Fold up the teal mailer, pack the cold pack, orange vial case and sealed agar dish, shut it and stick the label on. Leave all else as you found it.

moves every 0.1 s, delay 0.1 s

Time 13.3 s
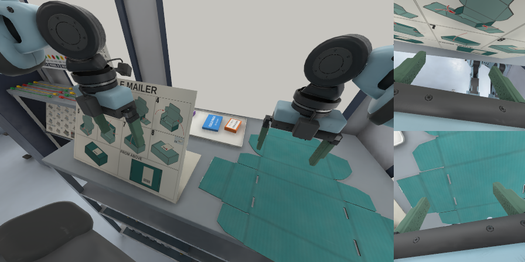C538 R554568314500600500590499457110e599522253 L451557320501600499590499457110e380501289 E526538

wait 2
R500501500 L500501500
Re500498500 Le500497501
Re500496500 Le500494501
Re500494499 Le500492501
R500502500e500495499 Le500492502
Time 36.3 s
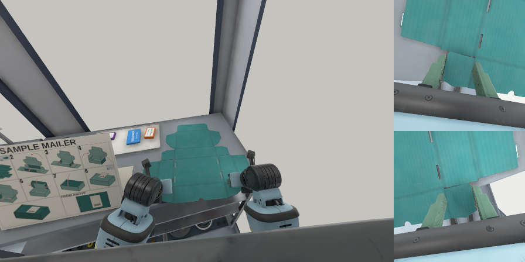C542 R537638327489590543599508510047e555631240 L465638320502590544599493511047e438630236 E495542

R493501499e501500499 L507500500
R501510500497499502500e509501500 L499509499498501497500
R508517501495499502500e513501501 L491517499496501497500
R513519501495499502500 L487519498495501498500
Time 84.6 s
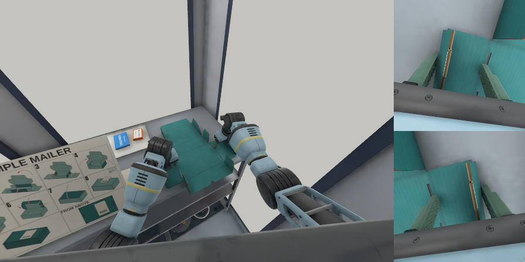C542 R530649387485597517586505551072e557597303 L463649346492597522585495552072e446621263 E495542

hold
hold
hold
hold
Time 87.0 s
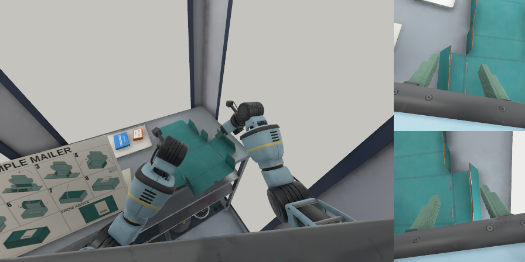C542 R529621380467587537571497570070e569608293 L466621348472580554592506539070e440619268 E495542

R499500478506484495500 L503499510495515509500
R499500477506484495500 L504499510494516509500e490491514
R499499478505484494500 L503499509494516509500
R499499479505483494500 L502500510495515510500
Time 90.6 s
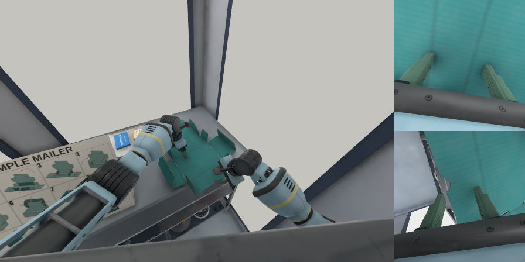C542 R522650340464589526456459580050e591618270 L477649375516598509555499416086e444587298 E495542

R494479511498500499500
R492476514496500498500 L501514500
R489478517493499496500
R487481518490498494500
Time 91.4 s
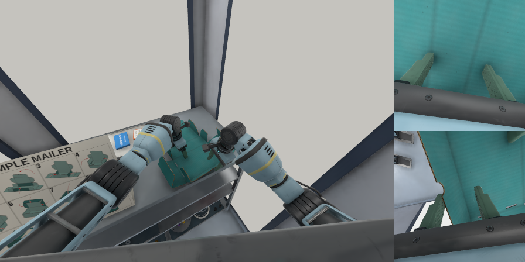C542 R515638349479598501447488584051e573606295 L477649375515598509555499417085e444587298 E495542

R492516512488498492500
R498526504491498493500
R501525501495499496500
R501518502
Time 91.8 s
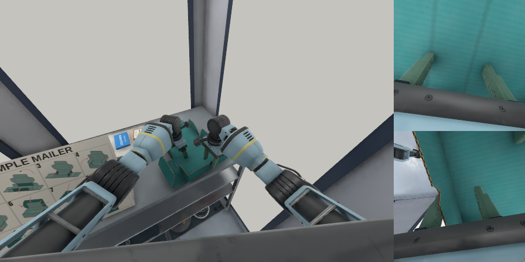C542 R513647352491598483444509582051e564601301 L477649375515598509555499417085e444587298 E495542

R500514502
R500513502 L501512500502500501500
R500512501 L499502499505499503500
R501512501 L497489497508498506500
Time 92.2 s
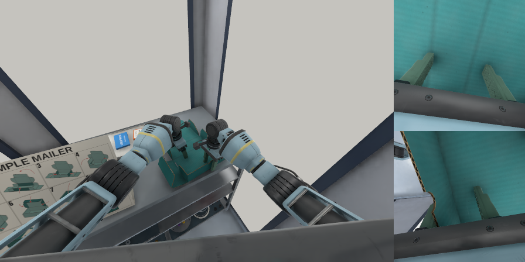C542 R513649353490598485444507582049e564602300 L477649376515598510555500417085e442589298 E495542

L495478497510498507500
L493467499512496507500
L492466499512493506500
L491473501509489503500
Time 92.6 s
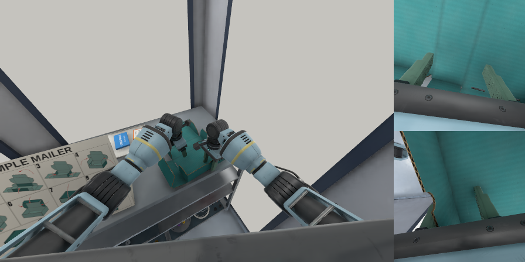C542 R513649352489598486444506582049e565602300 L474636373503596528560521423086e434596293 E495542

L490483503506485500500
L490488505504483498500
L490489506504482498500
L490489506504482498500
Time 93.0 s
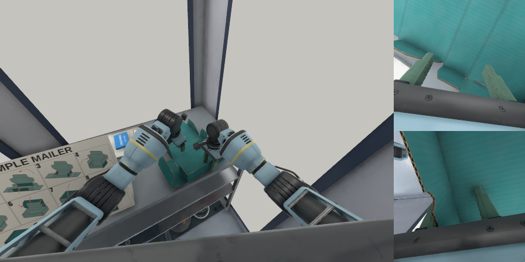C542 R513649352489598486444506582049e565602300 L470629374497594535575525438086e433597292 E495542

L490489505504482498500
L490493506504483497500
L490499509504483496500
L489503511505482496500
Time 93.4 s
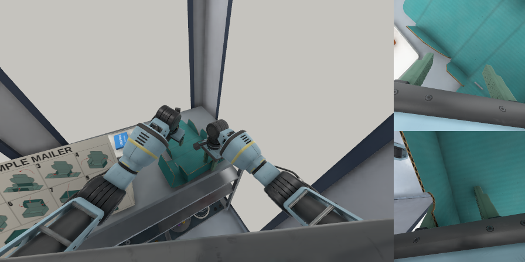C542 R513649353489598486444506582050e565602300 L466625376490592539589525462086e433598292 E495542

L489505511505483496500
L490506511504483495500
L490506512504483495500
L489506512504483495500
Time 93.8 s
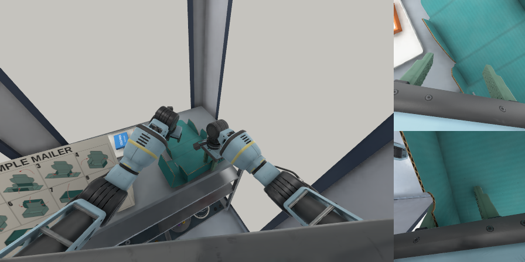C542 R513649352489598486444506582050e565602300 L461627381485589542598520492086e435598291 E495542

L489505512505483495500
L489505512505483496500
L489506511504483496500
L489506511504483495500
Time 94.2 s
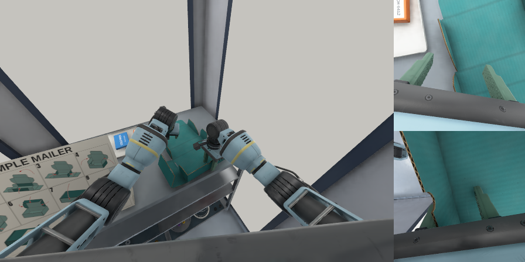C542 R513649352489598486444506582050e565602300 L456629385479588544597513520086e438597292 E495542

L489506511505483495500
L489506511505483495500
L490506511504484495500
L491505510504485496500
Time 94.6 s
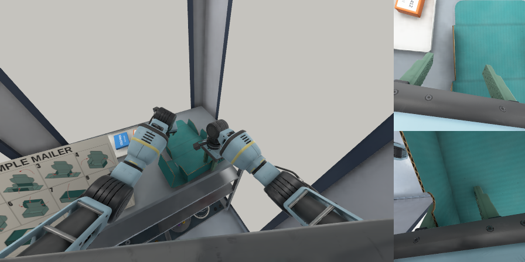C542 R513649352489598486444506582050e565602300 L452631388475586544591505542086e440595293 E495542

L492504509503488497500
L495504506502493498500
hold
hold
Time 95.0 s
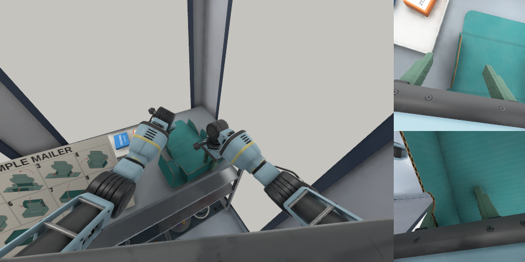C542 R513649352489598486444506582050e565602300 L449632391472586544583499555086e441594294 E495542

hold
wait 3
L499502503
hold
L500502503
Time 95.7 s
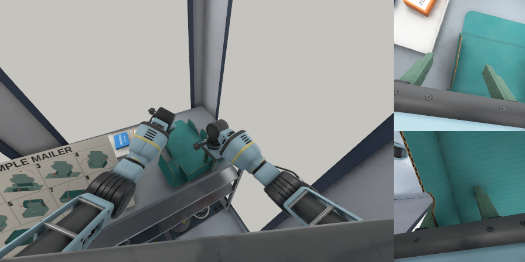C542 R513649352489598486444506582050e565602300 L449632391472586544584499555086e441594294 E495542

hold
hold
R500512500497500499495 L497510505500499500460
R500512501 L493519509500498500460
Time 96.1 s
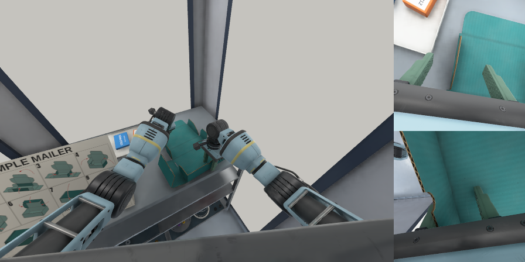C542 R512649353489598486444506582044e564602300 L448635392472586543583499556078e441593295 E495542

L491525512499498500460
R501513499 L491525512499499500473
L492524512
L494520511
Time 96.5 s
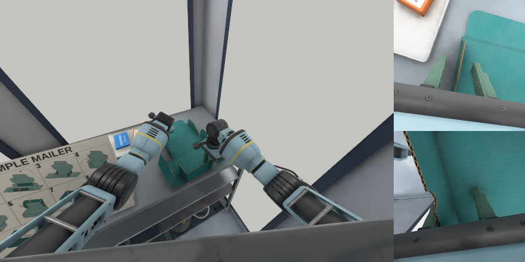C542 R512649353489598485443506582044e564602300 L444644396471586542582500557044e444586299 E495542

L497511508
L499504504
hold
hold
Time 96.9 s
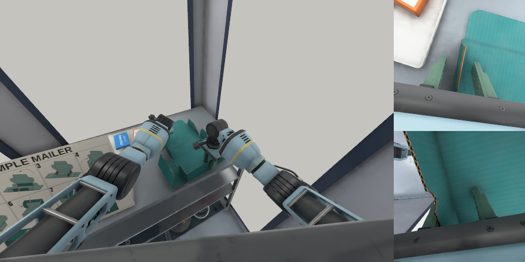C542 R512649353489598485443506582044e564602300 L444646397471586542582500557044e446581301 E495542

L499502501500500500496
hold
L500502502500500500496
hold
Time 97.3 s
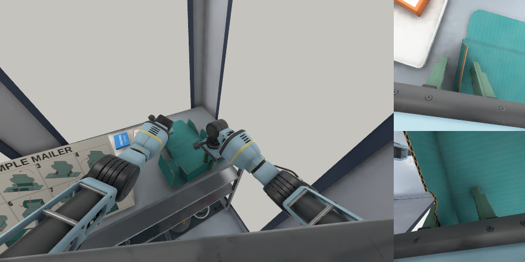C542 R513649353489598485443506582044e564602300 L444646397471586543582499557036e445583300 E495542

L500501502500500500496
hold
L500502502499500500496
hold
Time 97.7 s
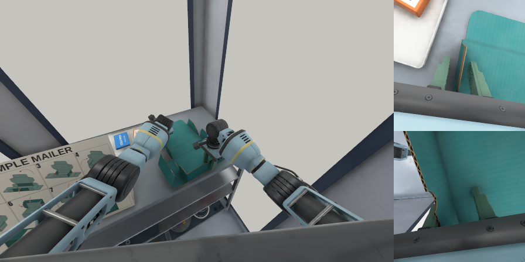C542 R513649353489598485443506582044e564602300 L444646397471586542582500557028e446582301 E495542

L500501502500500500496
hold
L499502502500500500496
hold
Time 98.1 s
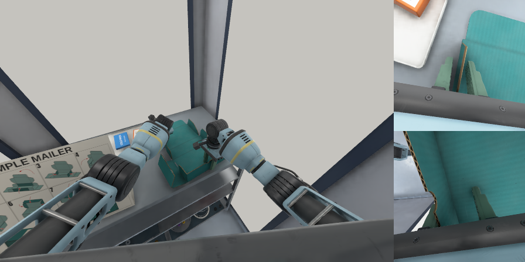C542 R513649353489598485443506582044e564602300 L444646397471586543582499557020e445582300 E495542

L501502502500500500496
hold
L500502501499500500496
hold
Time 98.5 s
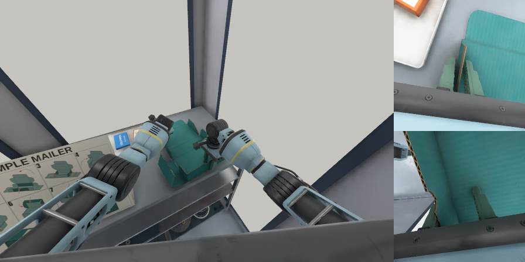C542 R512649353489598485443506582044e564602300 L444646397471586543582500557012e445582300 E495542

L500501502500500500497
hold
L499502502500500500497
hold
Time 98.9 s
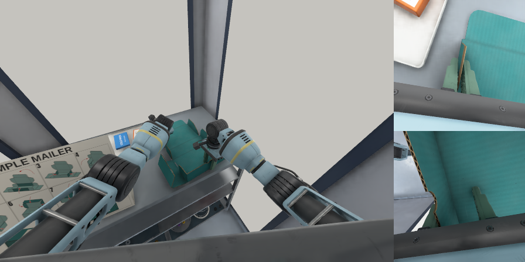C542 R512649353489598486443506582044e564602300 L444646397471586543582500557003e445583300 E495542

R501513499
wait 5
L501497501500500501500
L503487498502500501500
L505478494503500502500
